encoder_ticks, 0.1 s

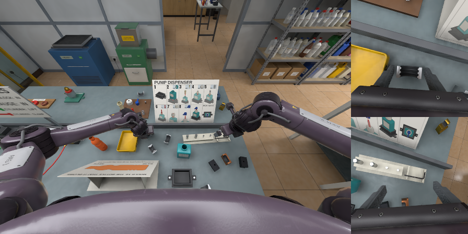R joints 56 68 -66 124 -79 -32 -64, 438 -267 176, 34 -5 -94, 35 -92 17, 110. L joints 57 44 -87 95 -57 -41 -41, 498 188 33, 33 6 -94, 18 -98 0, 70. Torso joints 812. Base. Head 0 53. Camera 129 -1 714, 59 0 -80, 0 -100 0
2685,2821,1302,3456,1148,1687,1323,110,2700,2550,1057,3134,1400,1583,1586,70,812,0,0,2048,2047,2654

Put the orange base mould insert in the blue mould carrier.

2686,2817,1302,3455,1142,1686,1333,70,2701,2550,1057,3134,1398,1584,1586,30,812,0,0,2048,2046,2654
